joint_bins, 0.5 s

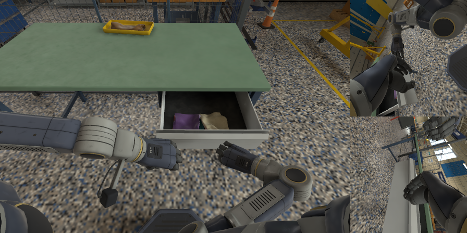R joints 95 -29 -40 122 44 -108 -131, 359 -186 801, 62 6 -78, 21 95 24, 0, tips 15 39 124, 21 52 126, 4 50 126, -12 51 122, -27 53 109. L joints 48 97 -102 136 75 -38 1, 279 33 902, 18 -2 -98, 0 100 -2, 27, tips 15 -26 124, 21 -68 125, 4 -68 125, -13 -68 122, -28 -71 109. Torso joints 515. Base. Head 0 52. Camera 107 1 1369, 61 0 -79, 0 -100 0

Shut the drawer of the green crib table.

94 109 190 58 191 186 35 1 129 139 124 127 121 126 128 125 127 128 128 128 128 128 128 128 129 129 128 129 128 127 73 128 128 128 128 128 128 128 128 128 128 128 128 128 128 128 127 128 128 128 128 128
